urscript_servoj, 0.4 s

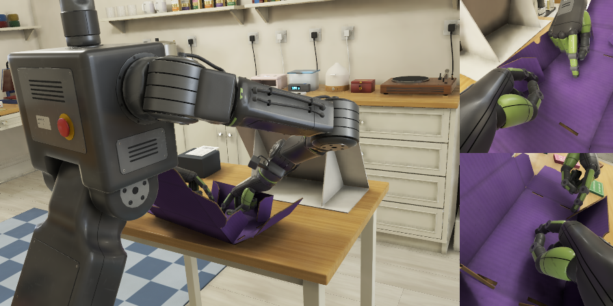R joints 70 29 -105 84 117 -49 -48, 370 -44 810, -34 -5 -94, -2 100 -4, 0, tips 33 78 94, 29 110 121, 5 40 64, -10 37 58, -22 37 54. L joints 41 62 -80 106 98 -20 -9, 365 140 823, -23 -46 -86, -81 58 -9, 0, tips 33 -78 94, 29 -108 122, 5 -40 64, -10 -38 59, -22 -37 54. Torso joints 473. Base. Camera -434 -757 1335, 71 64 -29, 65 -75 -8
servoj([1.2161, 0.5127, -1.8338, 1.4656, 2.0386, -0.8467, -0.8411]) # right
rq_move(255) # right
set_thumb([0.033, 0.078, 0.094]) # right
set_index([0.029, 0.110, 0.121]) # right
set_middle([0.005, 0.040, 0.064]) # right
set_ring([-0.010, 0.037, 0.058]) # right
set_little([-0.022, 0.037, 0.054]) # right
servoj([0.7097, 1.0789, -1.3929, 1.8588, 1.7036, -0.3518, -0.1645]) # left
rq_move(255) # left
set_thumb([0.033, -0.078, 0.094]) # left
set_index([0.029, -0.108, 0.122]) # left
set_middle([0.005, -0.040, 0.064]) # left
set_ring([-0.010, -0.038, 0.059]) # left
set_little([-0.022, -0.037, 0.054]) # left
set_torso([0.473])
set_base([0.000, 0.000, 0.0000])

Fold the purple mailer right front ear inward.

servoj([1.2266, 0.4958, -1.8619, 1.4592, 2.0069, -0.8357, -0.7969]) # right
set_thumb([0.033, 0.079, 0.095]) # right
set_index([0.021, 0.107, 0.122]) # right
servoj([0.7154, 1.0702, -1.3962, 1.8507, 1.6866, -0.3507, -0.1592]) # left
set_thumb([0.033, -0.078, 0.095]) # left
set_index([0.030, -0.110, 0.122]) # left
set_little([-0.022, -0.038, 0.055]) # left
set_base([0.000, 0.000, -0.0001])
